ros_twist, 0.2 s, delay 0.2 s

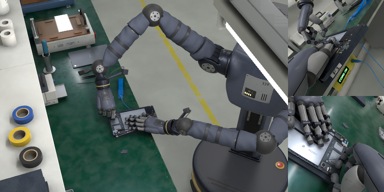R 433 -541 815, -2 -2 -100, 76 65 -3, 5, tips 18 32 107, 18 61 109, 6 45 63, -10 43 56, -22 42 51. L 408 -379 761, 2 -40 -92, -4 91 -40, 29, tips 55 -104 74, 26 -143 98, 4 -153 102, -18 -144 98, -40 -123 85. Camera 1495 156 2207, -63 -32 -71, -44 90 -1

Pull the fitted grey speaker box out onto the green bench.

right_twist: {linear: {x: -0.002, y: 0.001, z: -0.005}, angular: {x: 0.00, y: 0.00, z: 0.00}}
right_gripper: {position: 0.007}
right_thumb: {thumb_x: -0.006, thumb_y: -0.060, thumb_z: 0.027}
right_index: {index_x: -0.010, index_y: 0.055, index_z: 0.025}
right_middle: {middle_x: 0.000, middle_y: 0.000, middle_z: 0.000}
right_ring: {ring_x: 0.000, ring_y: 0.000, ring_z: 0.000}
right_little: {little_x: 0.000, little_y: 0.000, little_z: 0.000}
left_twist: {linear: {x: 0.000, y: 0.000, z: 0.000}, angular: {x: 0.00, y: 0.00, z: 0.00}}
left_gripper: {position: 0.014}
left_thumb: {thumb_x: 0.000, thumb_y: 0.000, thumb_z: 0.000}
left_index: {index_x: 0.000, index_y: -0.007, index_z: -0.012}
left_middle: {middle_x: 0.000, middle_y: 0.000, middle_z: 0.000}
left_ring: {ring_x: 0.000, ring_y: 0.000, ring_z: 0.000}
left_little: {little_x: 0.000, little_y: 0.000, little_z: 0.000}
